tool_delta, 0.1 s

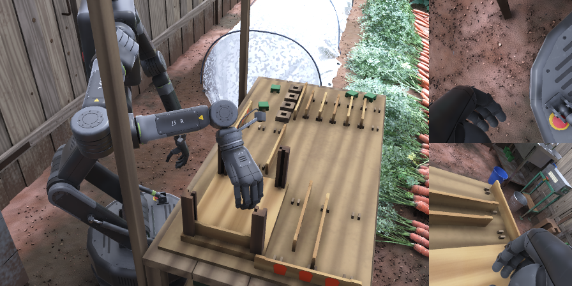R 79 717 781, 1 100 -2, 49 -2 -87, 17, tips 15 31 125, 21 63 126, 4 63 126, -13 63 122, -28 65 110. L -216 1260 1633, -65 76 -7, -76 -65 -6, 42, tips 15 -18 125, 21 -75 125, 4 -75 125, -12 -76 122, -27 -78 109. Base. Camera 1672, -1 57 82, 100 1 0

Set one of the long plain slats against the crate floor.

R546523504501501465499t500500500i500500500r500499500l500500500 L500500500500500500499t500500499i500500500m500500500r500500500l500500500 B500500500
